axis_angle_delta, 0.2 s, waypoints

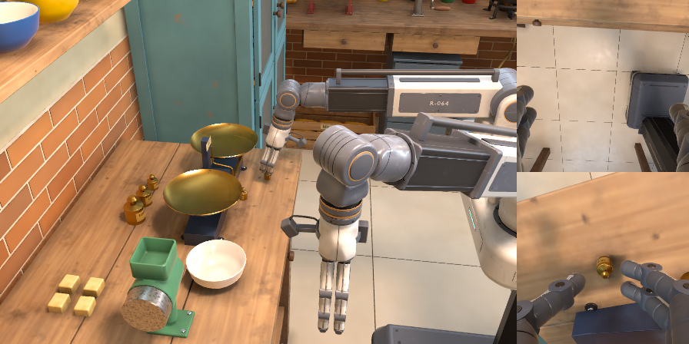R 657 -177 49, 21 -5 -98, 20 98 -1, 33, tips 0 -25 145, 12 25 146, -12 25 146. L 462 520 284, 0 0 -100, 0 -100 0, 126, tips 0 75 145, 12 -74 147, -12 -74 147. Camera 479 1120 896, 14 -82 -55, -99 -15 -1

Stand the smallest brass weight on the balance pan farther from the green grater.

right position: 0.4 -0.1 -2.3; rotation: 1.00 -0.01 0.03 0.5; gripper: 3.3; thumb: 0.0 -0.2 0.0; index: 0.0 0.1 0.0; middle: 0.0 0.1 0.0
left position: 0.0 0.0 0.0
